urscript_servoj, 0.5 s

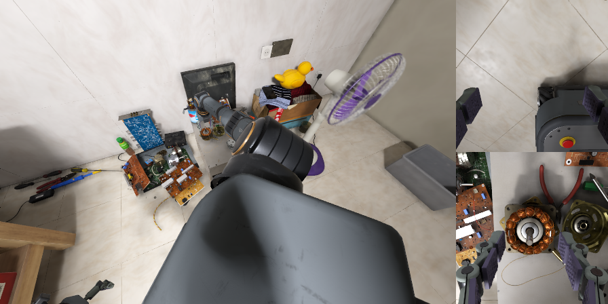R joints 24 45 44 38 -70 14, 472 -637 100, 12 -13 -98, -71 -71 0, 61. L joints 0 0 101 0 -101 0, 423 216 92, 0 0 -100, 0 -100 0, 106. Torso joints 384. Camera 81 -68 787, 22 -53 -82, -92 -39 0
servoj([0.4276, 0.7853, 0.7614, 0.6648, -1.2138, 0.2516]) # right
rq_move(109) # right
servoj([-0.0003, -0.0003, 1.7622, -0.0006, -1.7618, 0.0000]) # left
rq_move(0) # left
set_torso([0.384])

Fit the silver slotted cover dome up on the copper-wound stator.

servoj([-0.3374, 1.2289, 1.2897, 1.2158, -0.9794, 0.5590]) # right
rq_move(39) # right
servoj([0.0003, 0.0007, 1.7609, 0.0003, -1.7613, 0.0007]) # left
